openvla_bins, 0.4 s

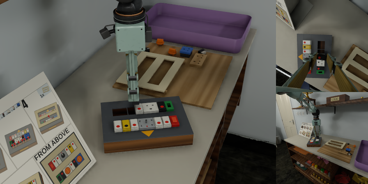R -15 -8 1146, 3 83 56, -3 -56 83, 45. Base. Camera 758, -1 -83 -56

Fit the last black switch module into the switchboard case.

119 139 129 129 115 119 52 128 128 128
